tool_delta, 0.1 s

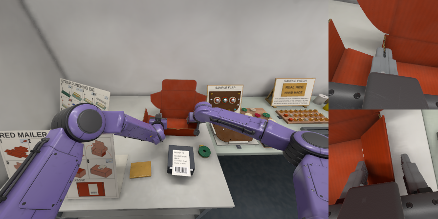R 182 574 525, 1 86 50, 100 2 -4, 59. L -28 553 553, 4 33 94, 100 1 -5, 2. Base. Head -2 42. Camera 625, 0 67 74, 100 0 0

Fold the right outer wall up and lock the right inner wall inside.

R501505505499499500499 L495500503500501501498 B500500500
